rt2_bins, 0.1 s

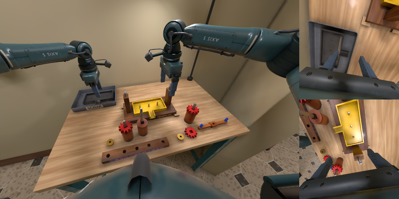R 491 -111 178, 0 0 -100, 98 18 0, 103. L 564 241 112, 1 0 -100, -98 -18 -1, 61. Base. Head -4 42. Camera 113 -5 438, 74 -5 -67, -7 -100 0

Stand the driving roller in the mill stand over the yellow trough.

0 123 111 133 128 128 128 15 118 116 137 128 128 128 175 128 128 128 128 128
